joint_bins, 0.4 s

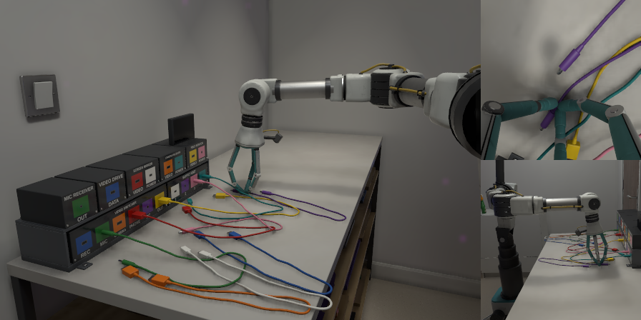R joints 101 69 -96 78 -92 81 101, 608 -474 11, 12 -3 -99, 3 100 -3, 0, tips 0 -12 199, 2 1 198, -6 2 199. Torso joints 246. Base. Camera 199 548 393, 37 -89 -25, -93 -38 -1

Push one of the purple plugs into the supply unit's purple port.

130 128 129 129 128 131 128 33 128 132 126 123 126 125 133 125 125 128 128 128 128
